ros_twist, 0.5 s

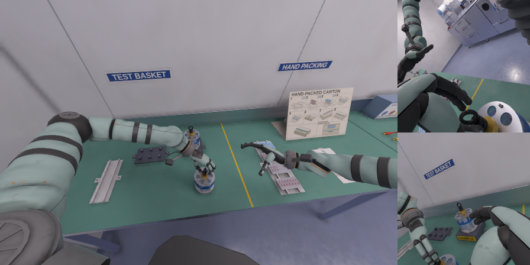R 440 -83 223, -45 82 -34, 88 48 0, 81, tips 12 -24 95, 18 103 95, 3 104 97. L 405 77 135, 0 -20 -98, 5 98 -20, 31, tips 13 -16 104, 20 -59 105, 6 -59 105. Base. Camera 110 21 640, 70 19 -69, 25 -97 -2

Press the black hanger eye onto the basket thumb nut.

right_twist: {linear: {x: 0.000, y: 0.000, z: 0.000}, angular: {x: 0.00, y: 0.00, z: 0.00}}
right_gripper: {position: 0.081}
right_thumb: {thumb_x: 0.000, thumb_y: 0.000, thumb_z: 0.000}
right_index: {index_x: 0.000, index_y: 0.000, index_z: 0.000}
right_middle: {middle_x: 0.000, middle_y: 0.000, middle_z: 0.000}
left_twist: {linear: {x: 0.000, y: -0.001, z: 0.012}, angular: {x: 0.00, y: 0.00, z: 0.00}}
left_gripper: {position: 0.028}
left_thumb: {thumb_x: 0.000, thumb_y: 0.000, thumb_z: 0.000}
left_index: {index_x: 0.000, index_y: 0.000, index_z: 0.000}
left_middle: {middle_x: 0.000, middle_y: 0.000, middle_z: 0.000}
cmd_vel: {linear: {x: 0.000, y: 0.000}, angular: {z: 0.000}}
